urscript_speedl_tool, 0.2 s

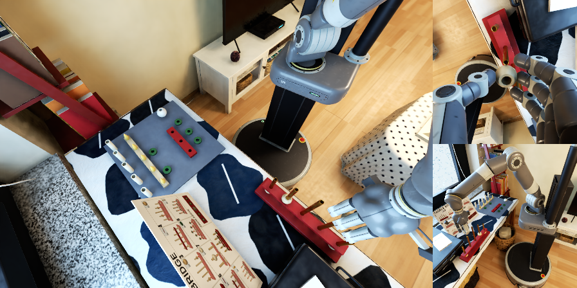R 332 560 90, 0 100 0, -94 0 -33, 30, tips 0 -26 176, 30 22 177, 0 28 179, -30 20 177. Base. Camera 831, -4 87 50, 100 4 0

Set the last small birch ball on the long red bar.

speedl(in_tool([0.000, 0.006, 0.112, 0.00, 0.00, -0.02]), a=5)
rq_move(229)
set_thumb([0.000, 0.000, 0.000])
set_index([0.000, 0.000, 0.000])
set_middle([0.000, 0.000, 0.000])
set_ring([0.000, 0.000, 0.000])
set_base([0.000, 0.000, 0.00])
